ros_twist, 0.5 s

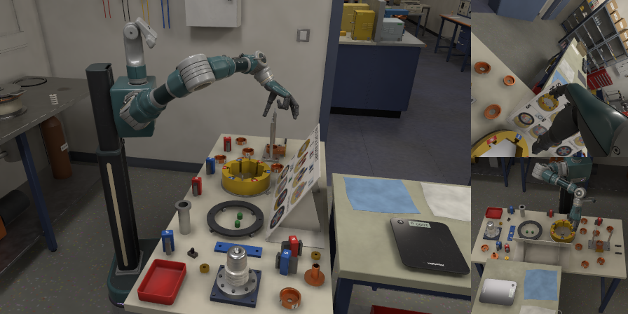R 613 -147 1090, -5 -18 -98, 97 -23 -1, 96, tips 15 -12 123, 24 105 124, 6 106 125, -10 40 66, -21 39 59. Base. Camera 306 -1483 1601, 9 89 -46, 100 -10 0

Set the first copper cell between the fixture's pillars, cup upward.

twist: {linear: {x: -0.003, y: -0.001, z: 0.001}, angular: {x: 0.00, y: 0.00, z: 0.00}}
gripper: {position: 0.096}
thumb: {thumb_x: 0.000, thumb_y: 0.000, thumb_z: 0.000}
index: {index_x: 0.000, index_y: 0.000, index_z: 0.000}
middle: {middle_x: 0.000, middle_y: 0.000, middle_z: 0.000}
ring: {ring_x: 0.000, ring_y: 0.000, ring_z: 0.000}
little: {little_x: 0.000, little_y: 0.000, little_z: 0.000}
cmd_vel: {linear: {x: 0.025, y: 0.075}, angular: {z: 0.096}}
